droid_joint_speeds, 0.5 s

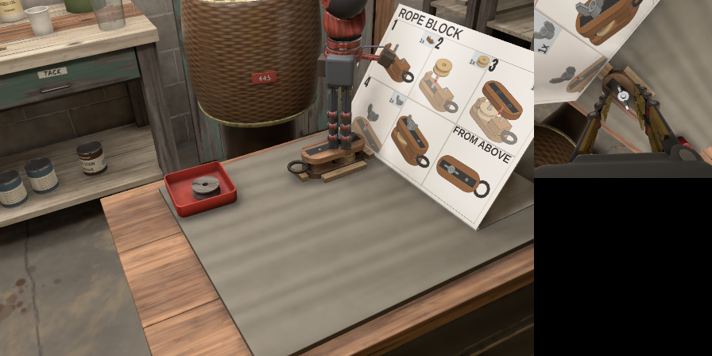R joints -15 20 45 97 0 18 131, 486 119 83, 1 0 -100, 90 -45 1, 44. Torso joints 424. Camera 1369 -144 621, -81 9 -57, 16 99 -7

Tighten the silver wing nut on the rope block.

[0.03, -0.18, -0.04, 0.12, 0.13, 0.06, -0.09, 0.32, 0.000]
